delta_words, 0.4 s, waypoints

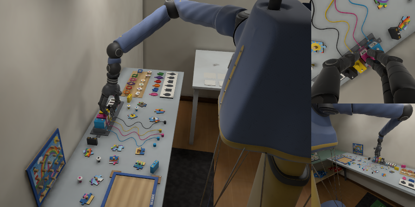R -262 922 1390, -16 98 -12, -73 -20 -65, 18, tips 0 -21 177, 15 20 178, -15 19 181. Base. Camera 1842, 1 53 85, 100 -1 0

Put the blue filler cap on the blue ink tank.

R right 1 up 2 tipaway 0 open 1t500500500i500500500m500501498 B500500500
